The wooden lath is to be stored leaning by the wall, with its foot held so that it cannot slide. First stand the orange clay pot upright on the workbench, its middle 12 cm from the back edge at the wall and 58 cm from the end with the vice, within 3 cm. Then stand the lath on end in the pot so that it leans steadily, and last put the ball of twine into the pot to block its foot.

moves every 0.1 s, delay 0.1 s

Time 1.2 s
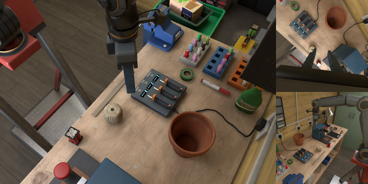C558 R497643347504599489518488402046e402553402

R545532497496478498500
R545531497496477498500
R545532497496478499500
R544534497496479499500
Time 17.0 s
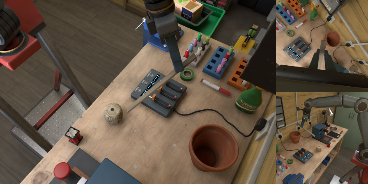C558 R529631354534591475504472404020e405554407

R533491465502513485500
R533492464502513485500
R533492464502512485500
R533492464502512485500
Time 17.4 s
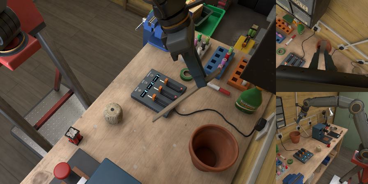C558 R543627339547583471480478405020e412558401

R533492464502513485500
R532492464502513485500
R532492464502512485500
R531492465502512485500
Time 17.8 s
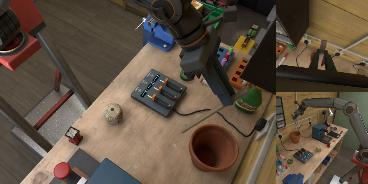C558 R557624324558574464459488410020e420564395

R528493468502511486500
R521494476501508489500
R514496484500505493500
R507498493500503496500
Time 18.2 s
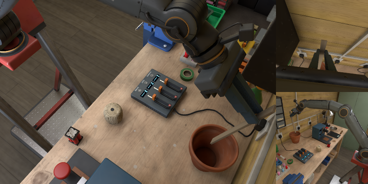C558 R567621312564564458446499416020e427572389

hold
hold
hold
R503511498500500501507
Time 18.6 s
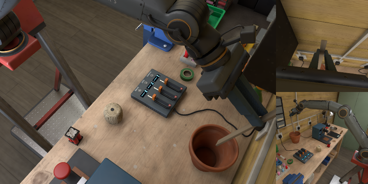C558 R568621311565563457444500417020e428573389

R506524496
R510538493
R511544492
R512548491
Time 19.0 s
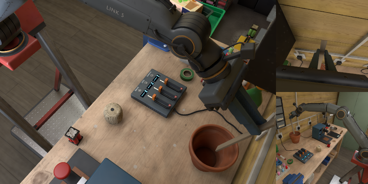C558 R571632309564563457444500417020e431576387

R511547492
R509541494
R507534495
R505527497
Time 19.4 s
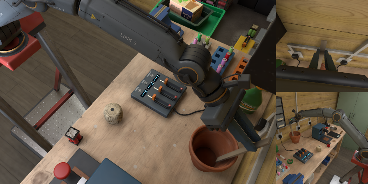C558 R576653305564563457444500417020e439586383

R504523498
R502518499
R500513499
R499509500
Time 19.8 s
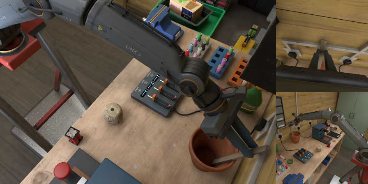C558 R577660305564563457444500417020e440589382

R499508501
hold
hold
hold
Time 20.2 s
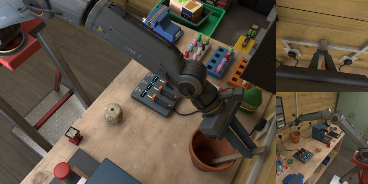C558 R577661305565562456444500417020e440589382

R499507500501500502520
hold
hold
hold
hold
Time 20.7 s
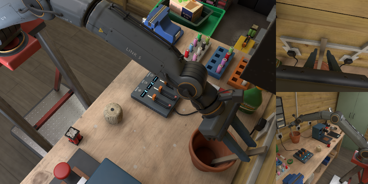C558 R577663305564563457444500417040e441589382

hold
hold
hold
R490491507
R479482514500500500540
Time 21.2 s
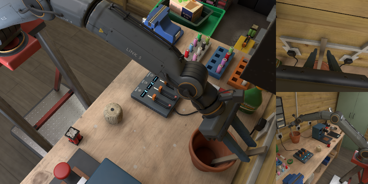C558 R577663305564563457444500417040e441590382

R466478521501500501540
R458486525503500504540
R451495527504500507540
R449505527506500509540
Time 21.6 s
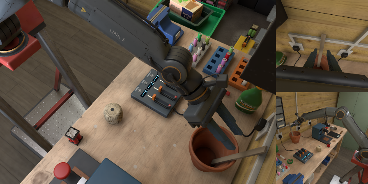C558 R561655314562566458444500417044e427571389

R448512527507500510540
R447512527507500510523
R447513527507500510500
R447512526507500510500
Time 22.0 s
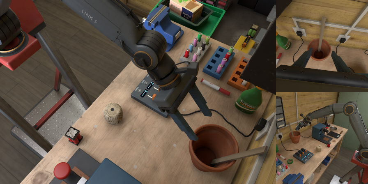C558 R542659324555575463444500417080e417563394

R447512526507500510500
R447512526507500510500
R447513527507500510500
R446513527507500511500
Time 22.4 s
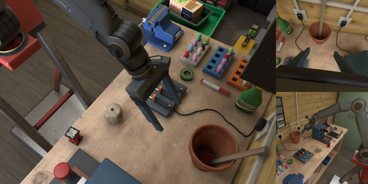C558 R517665336543586472444500417100e402554401

R446512527507500511500
R447511527507500510500
R447511527507500510500
R447512526507500510500
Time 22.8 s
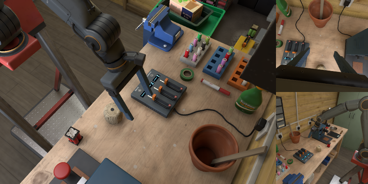C558 R497669346532592479444500417100e394550405

R449517525506500510500
R453524523506500509500
R466536516505500508500
R481542508504500505500
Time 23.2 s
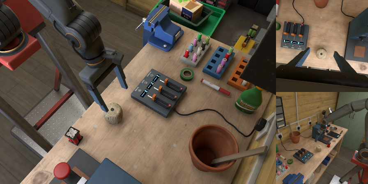C558 R475676357520597487444500417100e386547409

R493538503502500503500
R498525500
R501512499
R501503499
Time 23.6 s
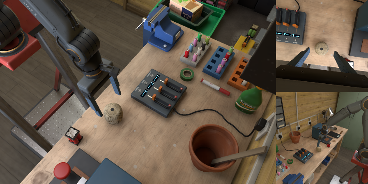C558 R470691359515598490444500417100e393550404

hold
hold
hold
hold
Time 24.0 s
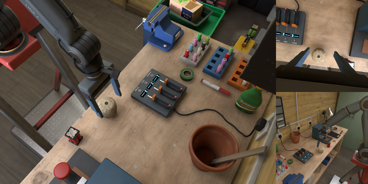C558 R470692358515598490444500417100e393550404

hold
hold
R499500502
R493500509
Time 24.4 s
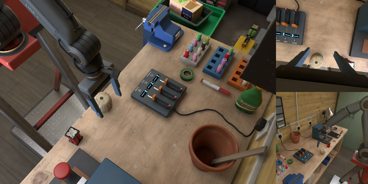C558 R470692358515598490444500417100e393550404

R486500517
R479500524
R477501526
R481500522
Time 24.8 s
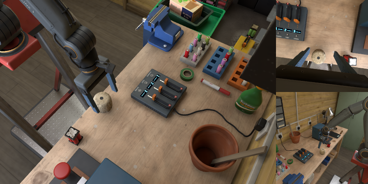C558 R465692365515598490444500417100e388548408

R487500515
R494500508
R498500503
hold
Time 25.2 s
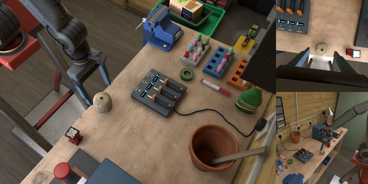C558 R459692372515598489444500417100e383546412

hold
R501509499
R503519498
R504526497500501500500
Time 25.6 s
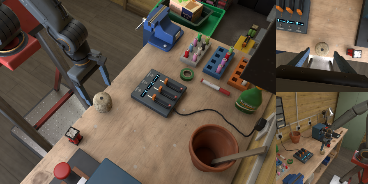C558 R459696371515598490444500417100e386547410

R503526497
R503522497
R502515498
R501507499
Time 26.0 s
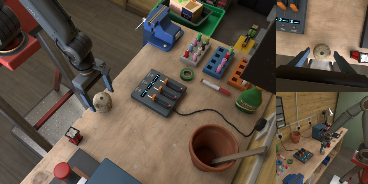C558 R461705370515598490444500417100e394550406

hold
hold
R500500500500500500460
R500500500501500500460
R500500500501500500460
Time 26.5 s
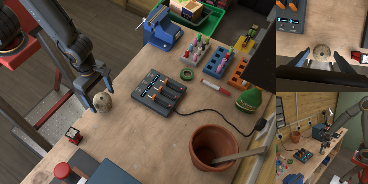C558 R461706370515598490444500417100e395550405

R500499500500500500500
R500500500499500500460
R500500500500500500460
R500500500500500500490
